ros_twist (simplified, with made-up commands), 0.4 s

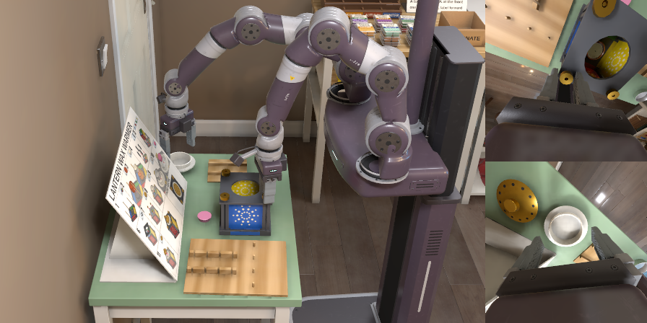R 565 -213 70, 0 0 -100, -74 -67 0, 92. L 338 124 133, 0 0 -100, 13 -99 0, 32. Base. Camera 552 1551 1213, -9 -82 -56, -100 9 1

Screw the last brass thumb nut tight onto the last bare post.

right_twist: {linear: {x: 0.000, y: 0.000, z: 0.000}, angular: {x: 0.00, y: 0.00, z: 0.00}}
right_gripper: {position: 0.092}
left_twist: {linear: {x: 0.001, y: -0.001, z: -0.001}, angular: {x: 0.02, y: 0.00, z: 2.05}}
left_gripper: {position: 0.032}
cmd_vel: {linear: {x: 0.000, y: 0.000}, angular: {z: 0.000}}
